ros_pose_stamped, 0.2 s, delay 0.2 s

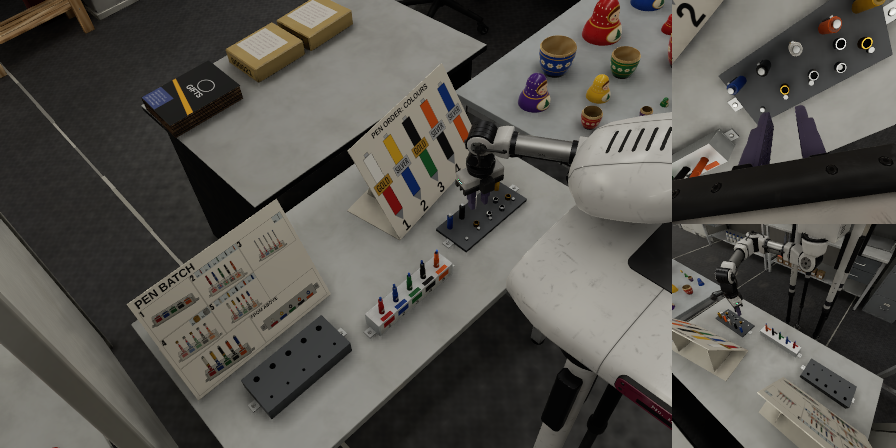R 618 -230 113, 0 0 -100, -31 -95 0, 27. Base. Camera -41 640 1362, 54 -35 -77, -66 -74 -13
pose: {position: {x: 0.6182, y: -0.2302, z: 0.1134}, orientation: {x: 0.987, y: -0.158, z: -0.002, w: 0.000}}
gripper: {position: 0.0266}
base: {forward: 0.0000, left: 0.0000, turn_left: 0.000}

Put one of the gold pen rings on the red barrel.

pose: {position: {x: 0.6194, y: -0.2379, z: 0.0925}, orientation: {x: 0.986, y: -0.165, z: 0.000, w: 0.003}}
